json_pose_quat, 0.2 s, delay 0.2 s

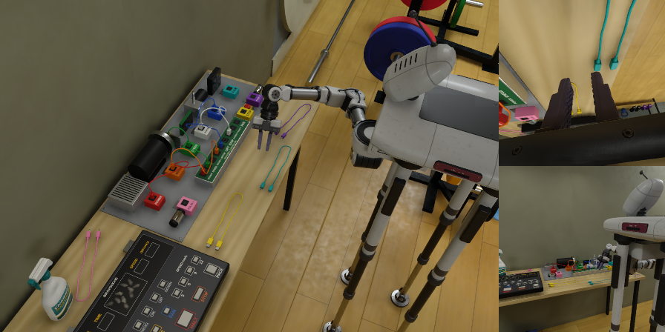R 641 -16 960, -11 54 -84, -98 -20 0, 23. Base. Camera 209 1309 2415, 23 -62 -75, -92 -39 4
{"arm": {"position": [0.641, -0.016, 0.960], "rotation": [0.181, -0.744, 0.604, 0.221], "gripper": 0.023}, "base": [0.000, 0.000, 0.000]}

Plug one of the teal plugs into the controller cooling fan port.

{"arm": {"position": [0.571, 0.036, 0.920], "rotation": [0.263, -0.661, 0.649, 0.270]}}
